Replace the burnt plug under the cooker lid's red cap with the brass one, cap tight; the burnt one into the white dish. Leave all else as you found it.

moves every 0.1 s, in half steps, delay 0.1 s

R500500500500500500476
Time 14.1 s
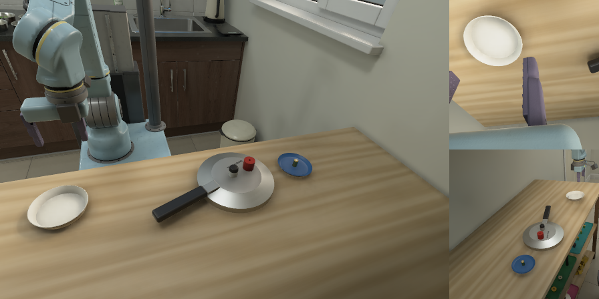C539 R433587358500600500593500536072e409513432

R512502501500508500500
R528502502500524500500
R549506502500542500500
R569508506500556500500
R579508505500564500500
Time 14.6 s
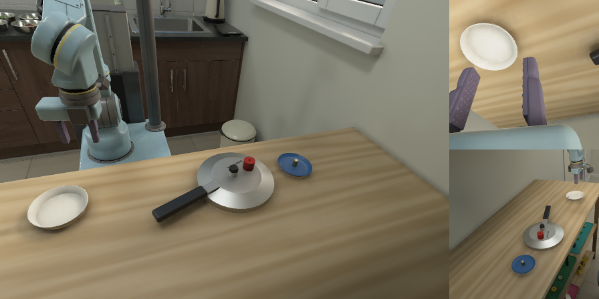C539 R441588359500600500599500514048e410513431

R582508507500570500500
R580510506500572500500
R579510508500572500500
R580510506500572500500
R579510508500572500500
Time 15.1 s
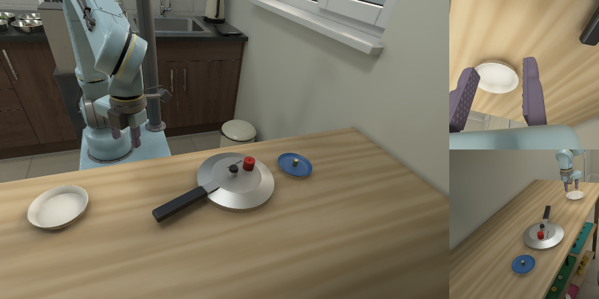C539 R462591361500600500587500451048e415514423

R579510508500574500500
R580510511500576500500
R579510512500576500500
R578510514498576499500
R579510515498576499500
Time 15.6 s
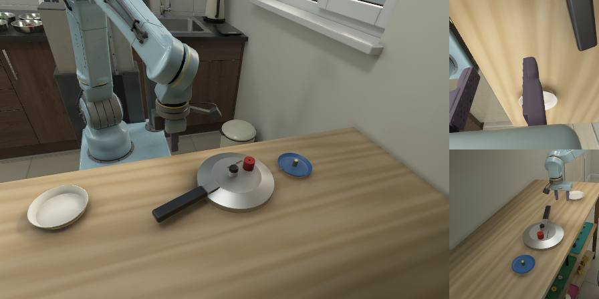C539 R484593364499600500535500406048e425516414

R579510515499576497500
R581510516501578498500
R581510519500580500500
R579512520498576499500
R558508515498558499500
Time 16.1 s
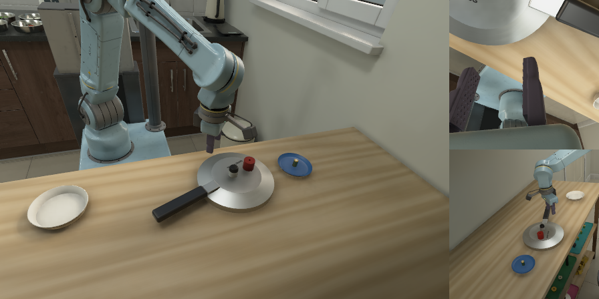C539 R506596369500600500464500407048e438521409

R533506508500534500500
R521504505500522500500
R520506506498520499500
R520504506498520499500
R522506507500520500500
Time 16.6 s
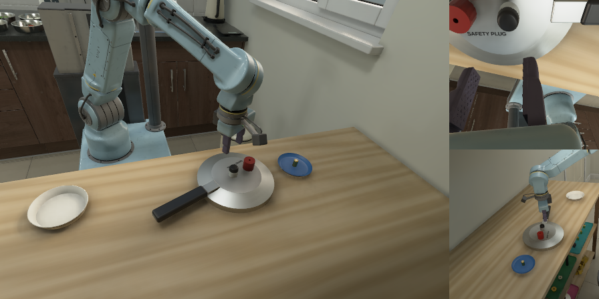C539 R515598371500600500438500422048e446524409

R521506505500520500500e526508515
R521508505500520500500e538508536
R522510507500522500500e545510548
R520512506500522500500e547514549
R522510507500522500500e548518550
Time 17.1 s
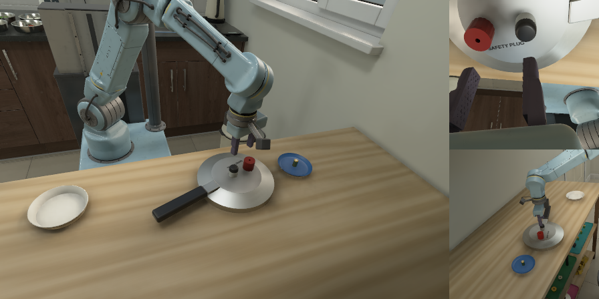C539 R520600373500600500423500436048e455526415

R522510507498522499500e547522549
R520512506498522499500e546524546
R520514506499522502500e547528544
R523516506499524502500e552534545
R518514505500520500500e543530539
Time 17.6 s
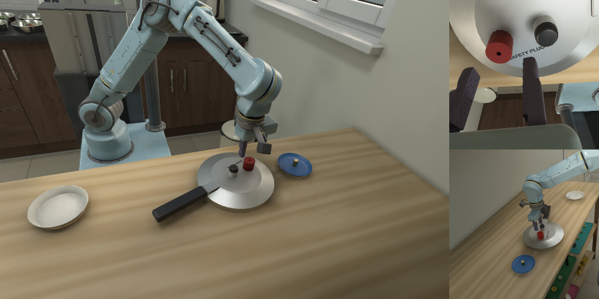C539 R526603375500600500412500453048e467532428

R509508504500510500500
hold
hold
hold
R497514505500500500496e505506513
R497528512e514512526
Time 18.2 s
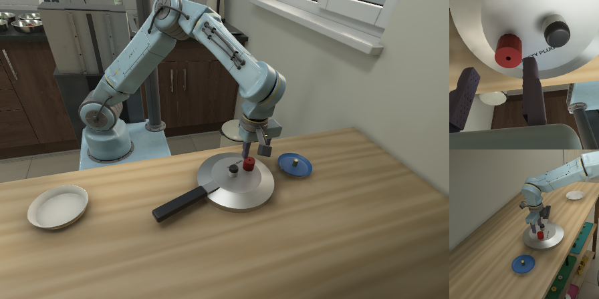C539 R528605376500600500409500459048e473536433

R498534513e519518530
R499536509e522522527
R499532504e520520521
R501528503e517518514
R502522501e517516511
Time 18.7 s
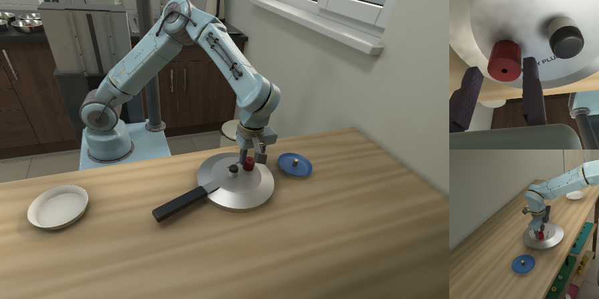C539 R528613378500600500409500459044e478541439

R503514502e514514512
R503506502
hold
hold
R500500500498500499460
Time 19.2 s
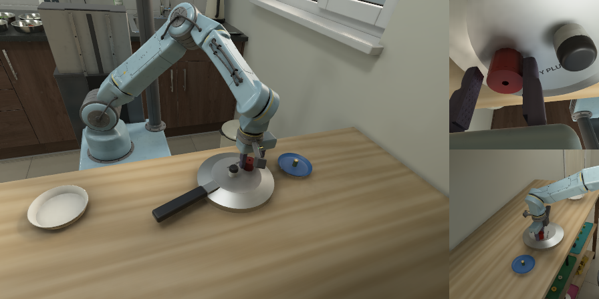C539 R528617378500600500409500459044e481544441

R500500500498500499460
R500500500500500500460
R501500498500500500467
hold
hold
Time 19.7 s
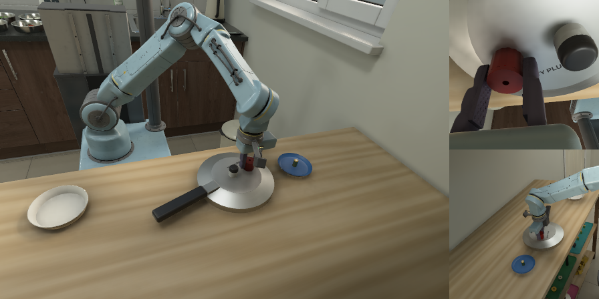C539 R529617378500600500409500459032e481544441

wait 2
R501500496500482500500e504506501
R502502494500458500500
R506502492502430501500e493492478
R508504491502408501500
R513504492502394501500
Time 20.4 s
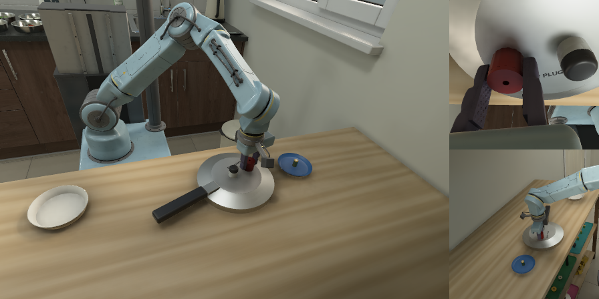C539 R529617377500600500424500435032e481544439

R514504493502386501500
R517504497502384501500
R516504501502384501500
R517504504502382501500
R514504507502382501500
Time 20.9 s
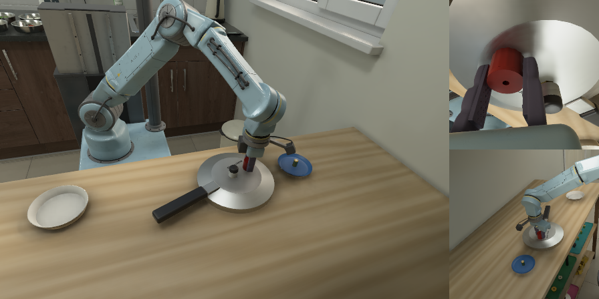C539 R533617376501600500518500402032e476539428

R512504511502382501500
R510504514502382501500
R509504516502382504500
R505504518502380504500
R500504517502382501500
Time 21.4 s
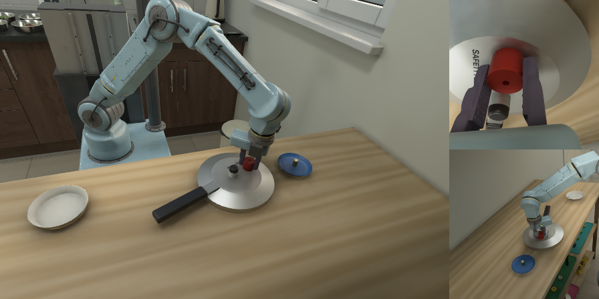C539 R536616378500600500596499472032e472537419

R498504518502384501500
R494504515502380501500e485492483
R491504513502382501500
R489504512502382501500
R487504508502386501500
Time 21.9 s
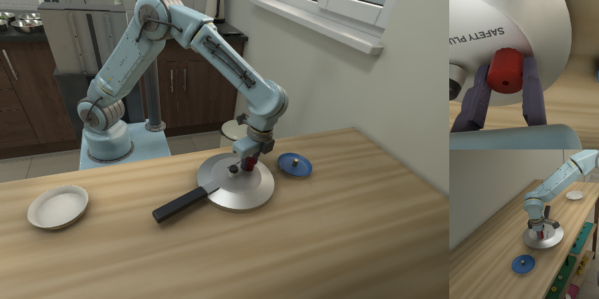C539 R535616382500600500569500573032e467534414

R487504505501388503500
R486504503501386503500
R486504500502390501500
R486504495502390501500
R487504494502392501500
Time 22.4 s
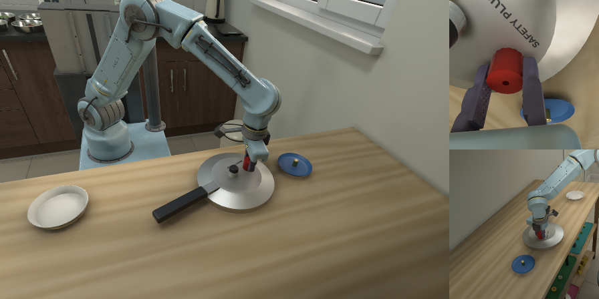C539 R531616383500600500471501596032e461532407

R488504492502392501500
R492504490502394501500
R493504488502394501500
R496504488502392501500e494506474
R499504487502392501500
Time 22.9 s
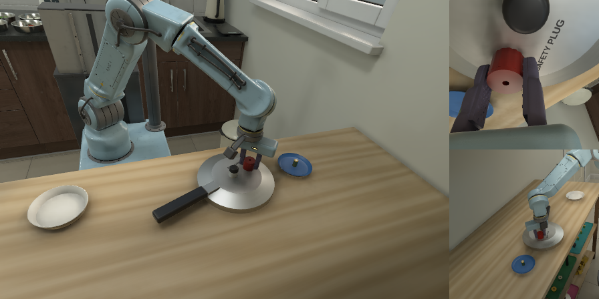C539 R528616381501600499404501527032e456532400

R502502487502396501500
R502502489502412501500
R505500493502434501510e496512471
R502500497502464501509
hold
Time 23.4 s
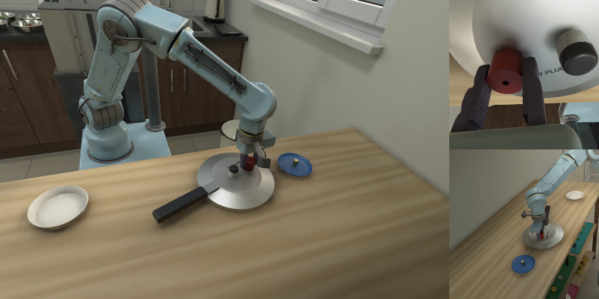C539 R529616378501600500416501446033e455534392

hold
R500502500500504500500
R496500502500524500500
R492500504499550502500
R490500510499576502500
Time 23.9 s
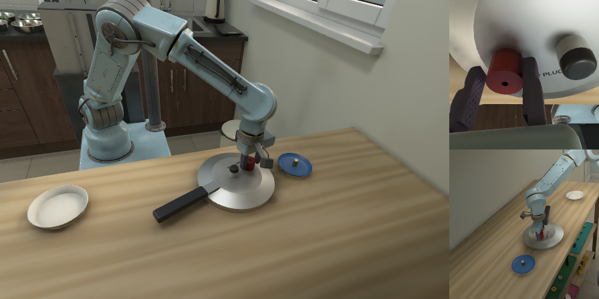C539 R529616378501600500415501447041e455534392

R494500515500594500500
R499498516498604499500
R502500516497606501500
R505500518499606502500
R509500516500604500500
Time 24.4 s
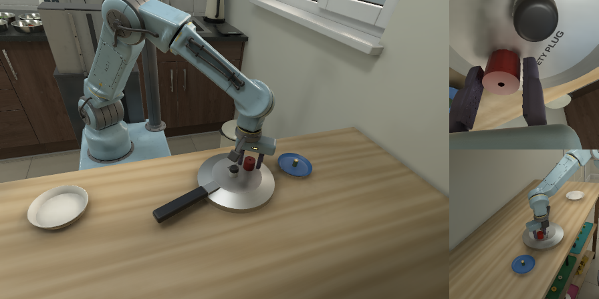C539 R527616381500600499405500530041e456531400

R513500513500606500500
R515500510498606499500
R517502507497610501500
R518500505499610502500
R519500501500612500500
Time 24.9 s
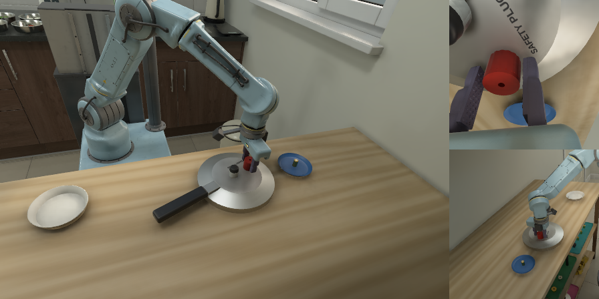C539 R531616385500600499473501596041e460531407

R518500495500612500500
R517500492500614500500
R517502490499616502500
R515500486497616501500
R511502483498616499500
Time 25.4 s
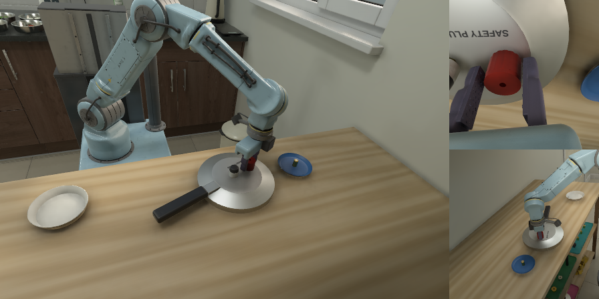C539 R535616383500600500571500571041e467534413

R505500482500616500500e520512524
R502500479500616500500
R498500482500614500500
R492500480498614499500
R490500483497616501500
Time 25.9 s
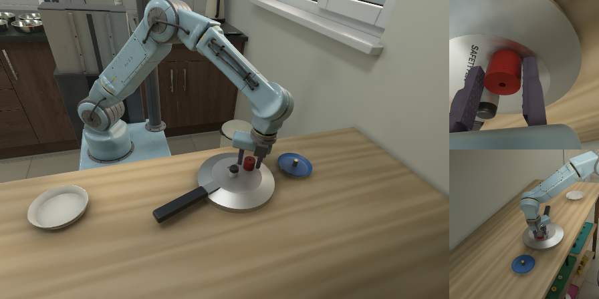C539 R537616379500600501596500471041e472537418

R486500488500616500500
R483500489500616500500
R481500492500614500500
R481500496498616499500
R480500501498616499500
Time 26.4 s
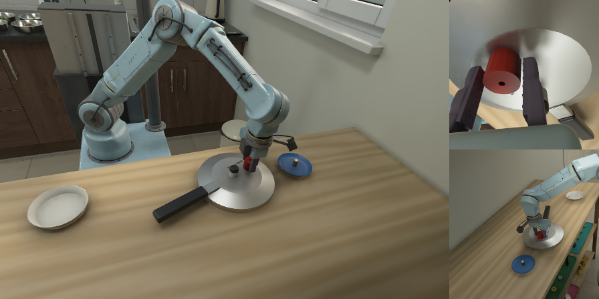C539 R533616375500600501518501402041e475539425

R481500506500614500500
R483500510499614502500e519516550
R488500514499608502500e523522552
R495500514498588499500e529530554
R499500509498558499460e531536547
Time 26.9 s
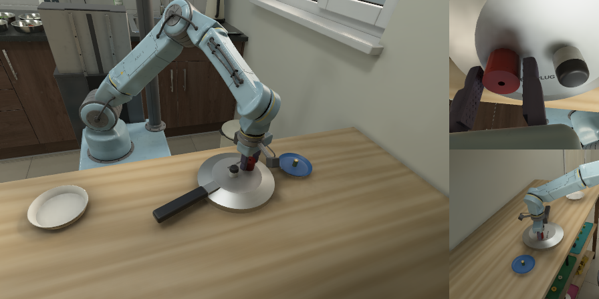C539 R529616377500600500423500436041e479542437

R501500506500528500500e521526529
hold
hold
hold
hold
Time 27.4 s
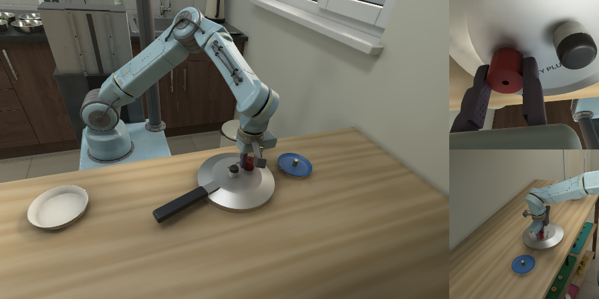C539 R529616378501600500408501460032e484547444

hold
R501500496499480502500
R502502494499458502500
R504502491499432502500
R507502490499410502500
R511504491502394501500
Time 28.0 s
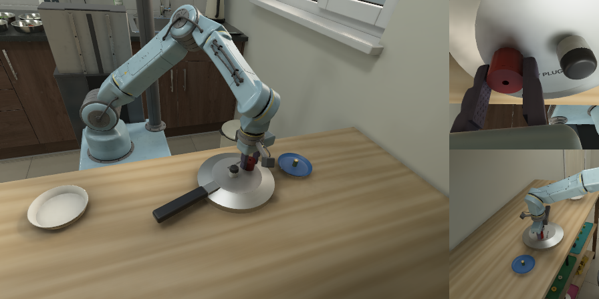C539 R529616377500600500424500435032e482545441

R513504492502386501500
R515504496500382500500
R516504498500384500500
R515504503502382501500
R515504506502382501500
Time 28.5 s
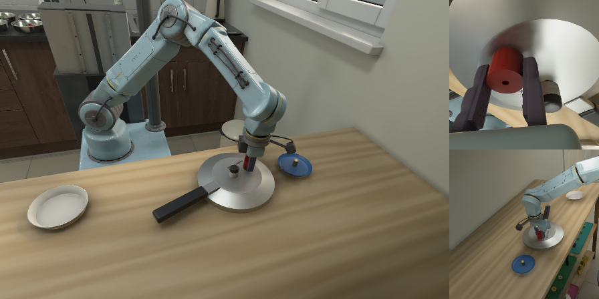C539 R533616376501600500518500402032e477539429

R513504509502382501500
R511504512502380501500
R507504514500380500500
R504504515500382500500
R502504516502382501500
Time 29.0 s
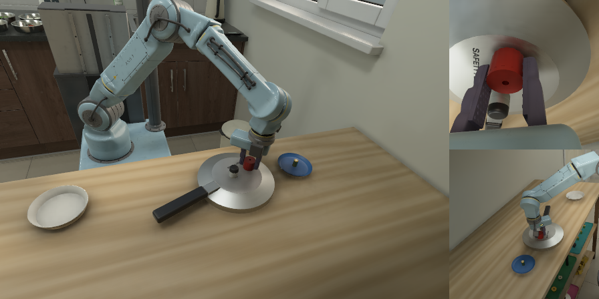C539 R536616378501600500596499472032e472537420

R497504515502382501500
R494504515502382501500e484492484
R491504513502380501500
R488504511502384501500
R487504508502386501500
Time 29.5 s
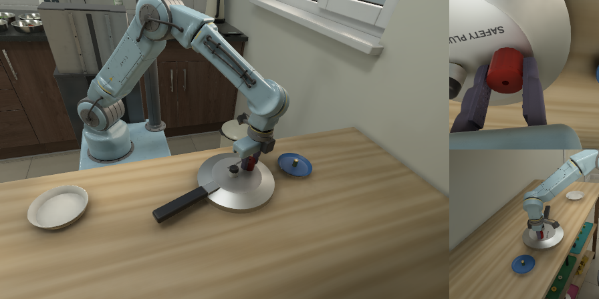C539 R535616382500600500569500573032e467534415

R485504504502386501500
R484504502502386501500
R484504499502388501500
R485504497502388501500
R487504494502390501500
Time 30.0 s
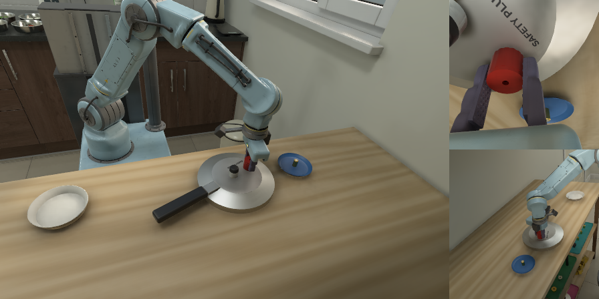C539 R531616383500600500470500596032e461532408

R490504490502390501500
R491504489502392501500
R493504488502394501500
R495504487502392501500e494506474
R500504486502390501500
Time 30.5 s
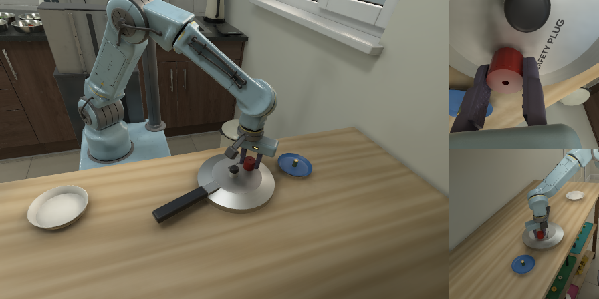C539 R529616381500600499403500526032e457532400

R502502487502396501500
R502502489502414501500
R503500492502438501510
R502500497502466501509
hold
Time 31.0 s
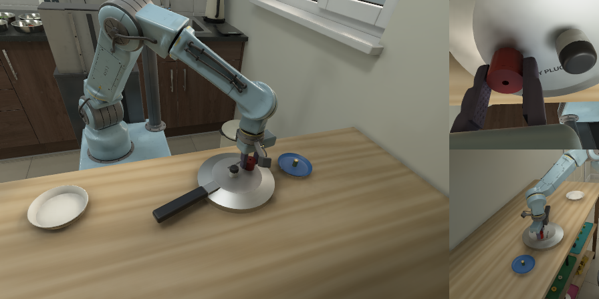C539 R529616378500600500416500445033e455534394

hold
R499500502500506500500
R496500502500526500500
R492500504499552502500
R492500509499578502500
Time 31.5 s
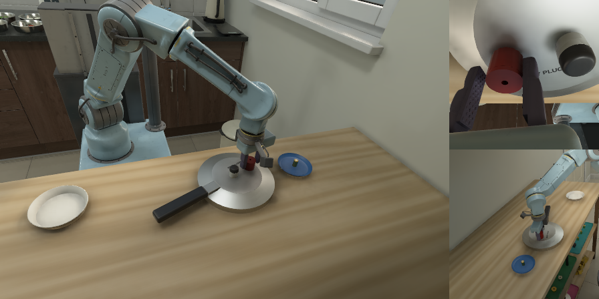C539 R529616378500600500414500448041e455534394

R494502515500596500500
R498502518498604499500
R502500518497604501500
R506498516500604500500
R510500514500606500500
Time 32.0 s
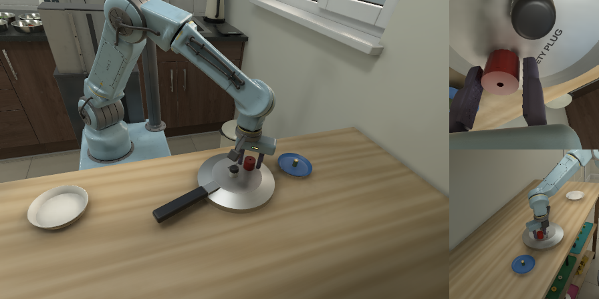C539 R527616381500600499405500531041e457531401

R513500513500608500500
R515500513499608502500
R517500507499608502500
R519500504498610499500
R517502500498612499500e526508530
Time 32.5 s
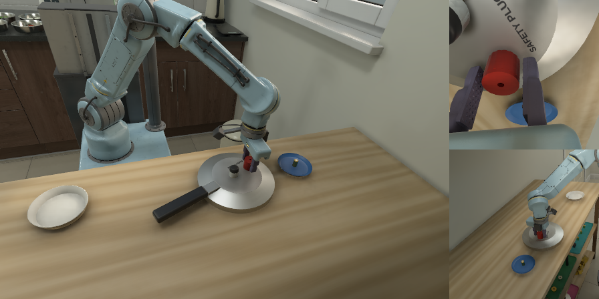C539 R531616385500600500475500597041e461532408

R518500495499612502500
R520500492500614500500
R516500487500616500500
R512502486500616500500
R510502482499616502500
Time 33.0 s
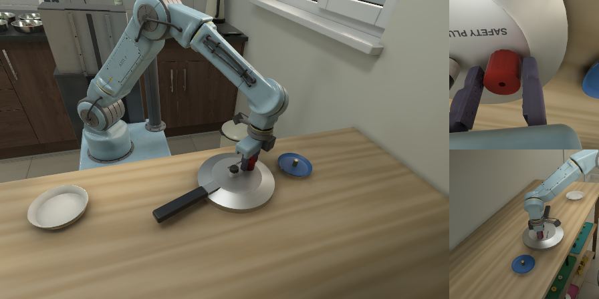C539 R536616383500600501573499569041e468534415

R505500482499612502500
R502500479498616499500
R496500481498616499500
R492500483500616500500
R490500483500616500500e519512530
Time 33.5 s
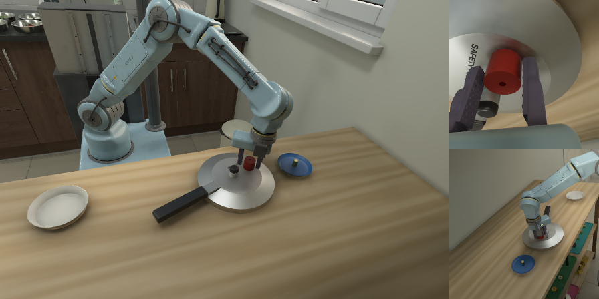C539 R537616378501600500595500468041e473537420

R486500485498614499500
R483500489498614499500
R481500492500614500500
R479500498500616500500
R479500503499616502500
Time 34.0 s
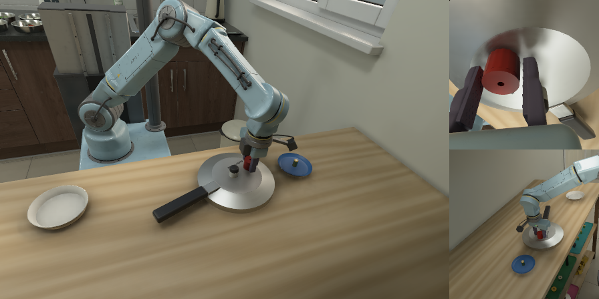C539 R533616375501600500517500401041e477540428

R482500505499614502500
R485500511498616499500
R488500514498608499500
R494500513500584500500e524528543
R500500507500554500460e529534539
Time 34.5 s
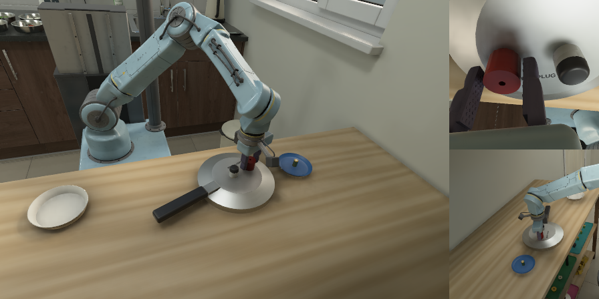C539 R529616377500600500422500438041e481544440

R501500506499526502500
R501500503
R500500500500500500500
hold
hold
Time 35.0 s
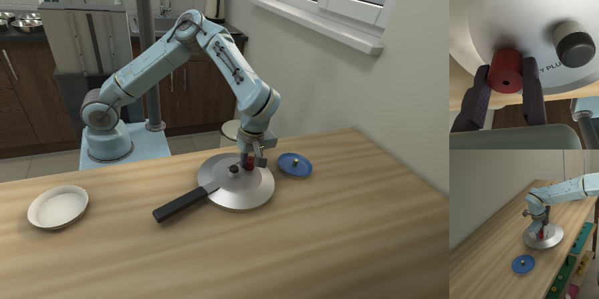C539 R529616378500600500408500460032e485549445

R501502496500480500500
R502502494500458500500
R506504492500432500500
R508504491500410500500
R511504491502396501500
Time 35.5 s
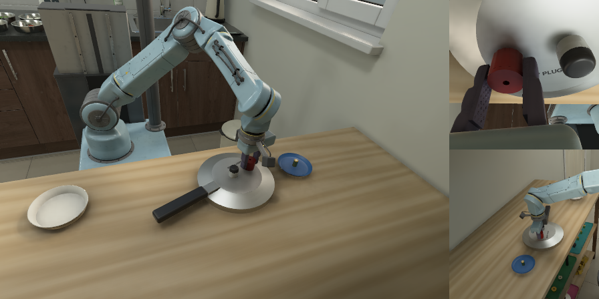C539 R529616377500600500424500435032e483546442

R514504493502388501500
R515504496502382501500
R516504498502382501500
R515504503502382501500
R514506507502382501500
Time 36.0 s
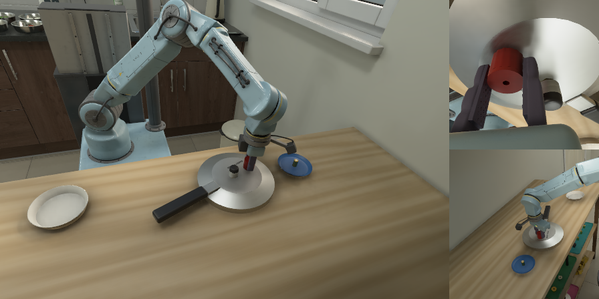C539 R533616376500600499516499401032e478540430

R512506511502382501500
R511506512502380501500
R507506514502384501500
R504506515502382501500e487496479
R500506517501382503500
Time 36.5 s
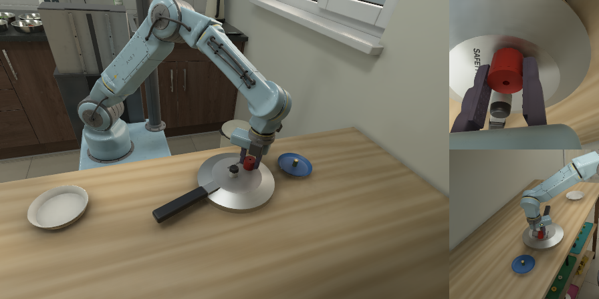C539 R536616378501600500595499469032e473537422

R496506517501382503500
R494506515501382503500
R491506513501382503500
R488504511502384501500
R486504507501382503500
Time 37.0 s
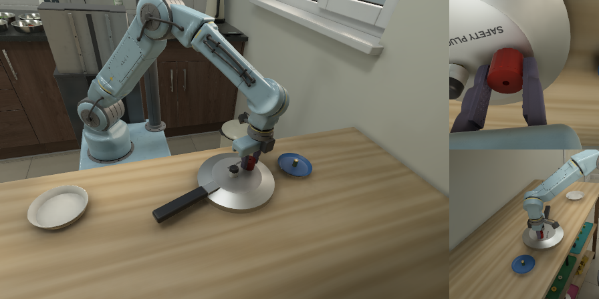C539 R535615382501600500572500569032e468534416

R485504504501384503500
R484504502502388501500
R484504499502390501500
R485504494501386503500
R487504494501390503500e489498478
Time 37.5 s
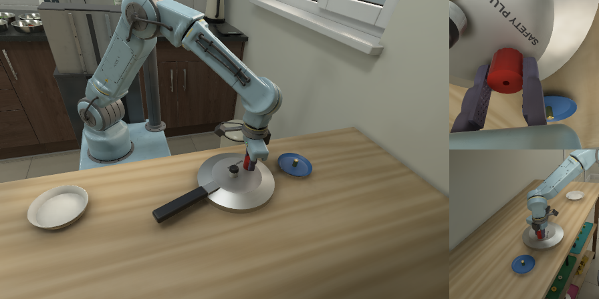C539 R531615383501600500474500597032e461532409

R490504490502394501500e489500478
R491504489502392501500
R495504487502394501500
R497504486502394501500
R500504486502392501500
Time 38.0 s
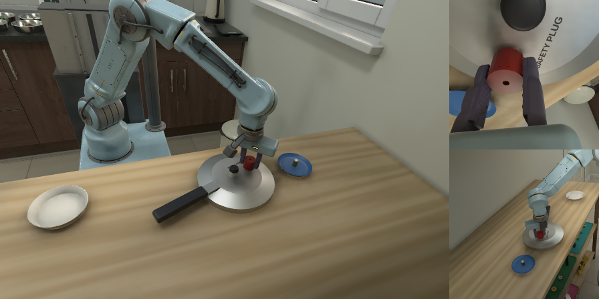C539 R529615381501600499405501531032e457531403

R502504487502398501500
R503502488502416501500
R503500492499442502500
R502498497500470500500
R501492498
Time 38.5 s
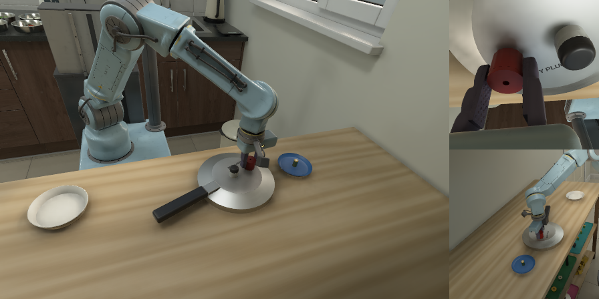C539 R529615378500600499413500452032e456533395

R500484500
R500476500
R500474500
R500476500
R500480500
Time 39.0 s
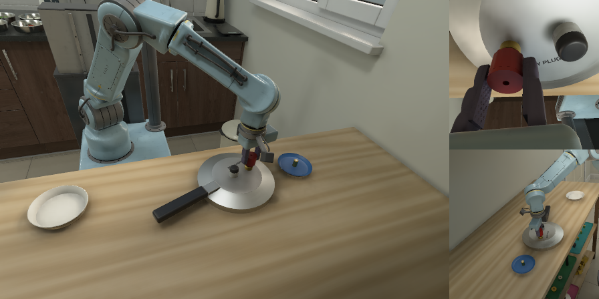C539 R529611377500600500415500448032e454533396

R500488500
R500494500
hold
hold
R505494513
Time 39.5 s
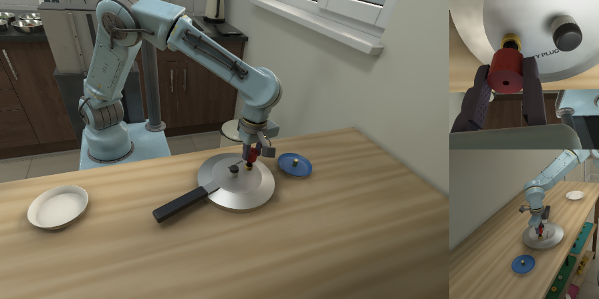C539 R529608378500600500415500448032e454532396

R510486531
R519488557
R528498577
R532504592
R531510594
